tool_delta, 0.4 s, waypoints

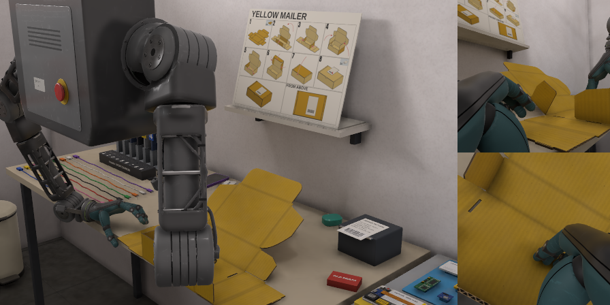R -113 642 1250, -33 93 -12, 72 34 60, 96, tips 15 -11 123, 21 102 125, 5 106 125, -13 108 121. L -290 670 1481, 59 54 -60, -76 62 -18, 84, tips 15 3 124, 21 -97 125, 4 -96 125, -12 -97 121. Base. Camera 1440, 0 29 96, 100 1 0

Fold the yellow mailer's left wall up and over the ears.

R499501512505500499500t499503501i500503499m502519497r500500500 L498500500499499500500t500500500i500500500m500500500r500500500 B500500500
